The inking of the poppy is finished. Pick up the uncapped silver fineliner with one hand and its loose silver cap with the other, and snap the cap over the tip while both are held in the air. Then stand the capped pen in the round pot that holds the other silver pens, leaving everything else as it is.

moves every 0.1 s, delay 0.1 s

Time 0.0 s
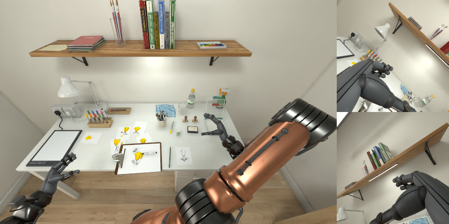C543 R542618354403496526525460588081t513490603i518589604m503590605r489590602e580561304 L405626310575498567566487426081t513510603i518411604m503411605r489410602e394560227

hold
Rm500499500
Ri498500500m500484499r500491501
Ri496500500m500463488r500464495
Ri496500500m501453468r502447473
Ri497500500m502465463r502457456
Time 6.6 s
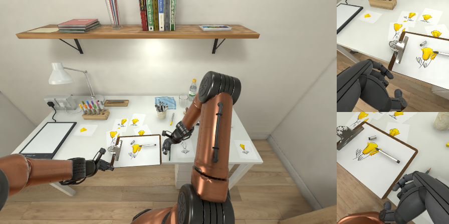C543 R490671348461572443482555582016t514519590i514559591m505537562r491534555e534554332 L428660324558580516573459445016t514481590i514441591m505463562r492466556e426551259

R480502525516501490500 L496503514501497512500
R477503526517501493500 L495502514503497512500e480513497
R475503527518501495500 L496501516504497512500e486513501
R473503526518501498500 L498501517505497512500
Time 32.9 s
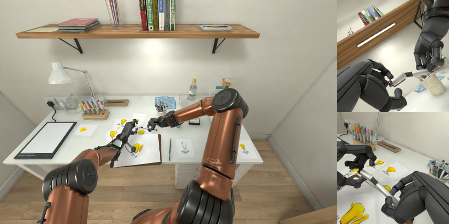C543 R468660381443578476472508596000t516528591i516545592m505538552r491537547e553575337 L451654384539557572495580440013t515479591i514442591m505464562r492466556e434596284

Ri504483486 L501498495500493504500
L502498494501491505500
L503498494501490505500
L504499495500491504500
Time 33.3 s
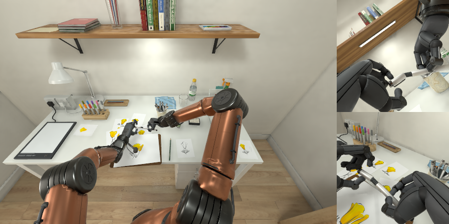C543 R468660381443578476472508596000t516528591i516545592m505538552r491537547e553575337 L451654383529558576496580440013t515479591i514442591m505464562r492466556e436590283

L504499496500493504500
hold
L501500499
hold
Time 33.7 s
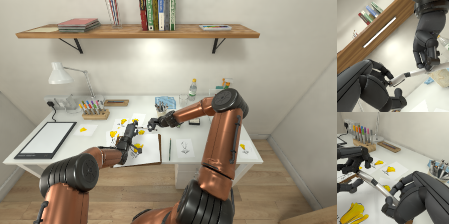C543 R468660381443578476472508596000t515528591i516545592m505538552r491537547e553575337 L451654381520559578498580440013t515479591i514442591m505464562r492466556e438588283

hold
L500499499500498501500
L499499498500496503500
L500498498500493505500
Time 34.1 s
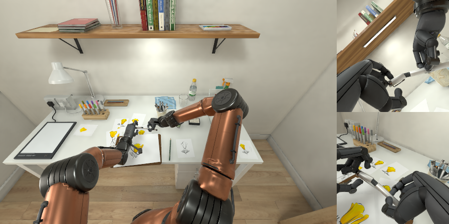C543 R468660381443578476472508596000t515528591i516545592m505538552r491537547e553575337 L451654381517560578498580440013t515479591i514442591m505464562r492466556e439587283

L502497498500491507500
L504498498500491507500
L504500499500493506500
hold
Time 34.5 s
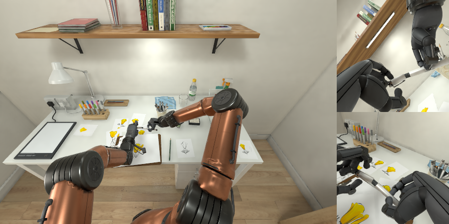C543 R468660381443578476472508596000t515528591i516545592m505538552r491537547e553575337 L451653380501560580498580440013t515479591i514442591m505464562r492466556e443584284

hold
R499499499 L501500499
hold
hold
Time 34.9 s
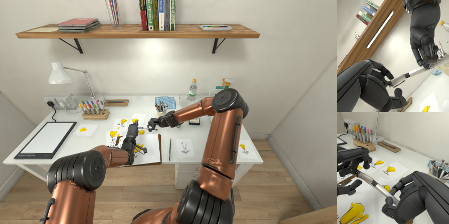C543 R468660381443578476472508596000t515528591i516545592m505538552r491537547e553575337 L452653380500561580498580439013t515479591i514442591m505464562r492466556e444584284

L499500499
L498499499
L498498498m500500501
L500497497
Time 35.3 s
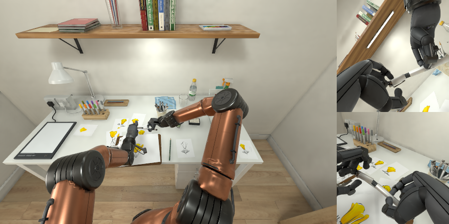C543 R468659381443578476472508596000t515528591i516545592m505538552r491537547e553575337 L451653380501561579498579439013t515479591i514442591m505464562r492466556e444584284

hold
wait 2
Lm500500499
hold
L500500500500497503500t500495499i501505500
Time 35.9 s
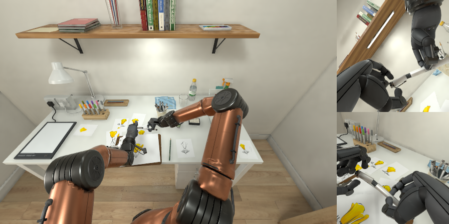C543 R468659381443578476472508596000t515528591i516545592m505538552r491537547e553575337 L451652379500561580498580439013t515479591i514442591m505464562r492466556e444583284

L501500500500492507500
L502501500500490509500t500496500i501505500
L502501500500493507500t500498500i500505500
L501500500500497503500i500505500
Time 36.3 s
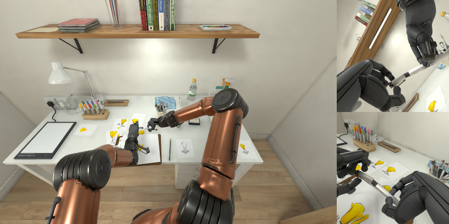C543 R468659381443578476472508596000t515528591i516545592m505538552r491537547e553575337 L451652379486560579496579439006t515474590i515448592m505464562r492466556e449583285

Lt500503500i501505500
L501500499i501505500
Li501505500
Lt500499500i500501500
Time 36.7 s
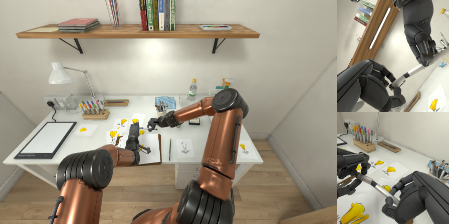C543 R468660381443578476472508596000t515528591i516545592m505538552r491537547e553575337 L452652379485560579496579439005t515477590i516454592m505464562r492466556e449583285

L500500500t500495499i500502498m500500499r500500499
Lt501492497i501504496m500500497r500500497
Lt501492497i501506496
Lm500500497
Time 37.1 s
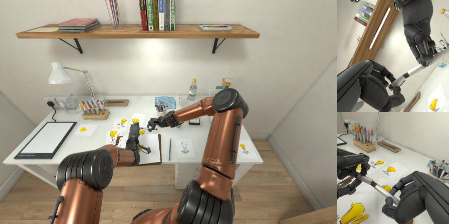C543 R468660381443578476472508596000t515528591i516545592m505538552r491537547e553575337 L452653379485560579496579439003t515474590i516454591m505464560r492466554e449583285

Lt501492497i501507497m500500497r500500498
Lr500500498
Lt501491496i501507497m500500497r500500498
hold
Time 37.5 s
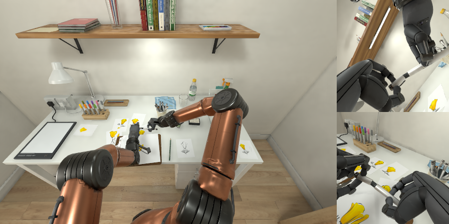C543 R468660381443578476472508596000t515528591i516545592m505538552r491537547e553575337 L452653379485560579496579439002t515474591i516455591m505464556r492466551e449583285

R500499500500499499500 L500499500499501501500m500500498r500500498
R500498500501498498500 L500499500498502503500
R499498501502498497500 L500499500497504505500m500499498r500499498
R499498501503497497500 L500499501497505505500
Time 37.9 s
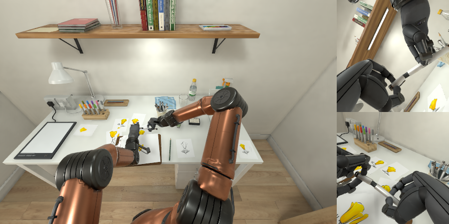C543 R468659381445580476470508595000t515528591i516545592m505538552r491537547e551573337 L452653379485561578491577437002t515474591i516455591m505463554r492466549e449582284

R500498501502498497500 L500498501497503503500
R500498500 Lr500499499
R499498499
R498499499
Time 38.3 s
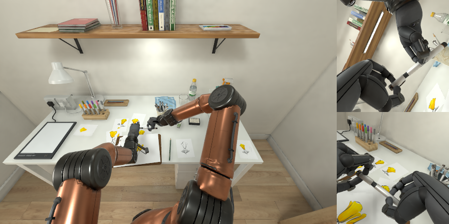C543 R467659381448582477468507595000t515528591i516545592m505538552r491537547e549571337 L452652380485563576487575435003t515474591i516455591m505463553r492465548e449581284

R497499499 L500500500501500500500
R497499499
R498499499500500501500
hold
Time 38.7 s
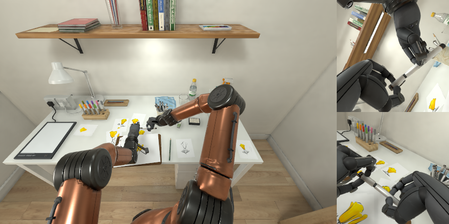C543 R466658381447582477468507595000t515528591i516545592m505538552r491537547e549571337 L452652380485562577487576436003t515474591i516455591m505463553r492464548e449581284

hold
hold
Lt501489494i502509496
Lt502483490i503514492
Lt503479487i504517488
